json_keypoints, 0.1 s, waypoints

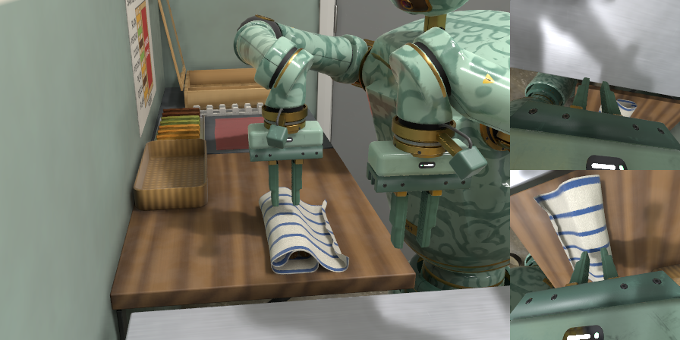R 495 100 72, -1 1 -100, 95 -30 -1, 22. L 427 334 110, 0 -1 -100, 95 -30 0, 22. Base. Camera 810 809 448, -32 -86 -39, -93 36 -2
{"right": {"points": [495.7, 99.2, 192.0, 474.6, 106.4, 72.2, 514.7, 93.7, 71.8]}, "left": {"points": [427.5, 335.3, 229.5, 447.5, 327.8, 109.6, 407.4, 340.4, 109.5]}, "base": [0.0, 0.0, 0.000]}

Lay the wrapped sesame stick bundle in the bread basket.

{"right": {"points": [494.6, 99.0, 191.9, 474.8, 106.4, 71.9, 514.7, 93.3, 71.9]}, "left": {"points": [427.1, 336.5, 228.8, 446.6, 328.4, 108.8, 406.6, 341.2, 108.8]}, "base": [-0.1, -0.2, 0.000]}
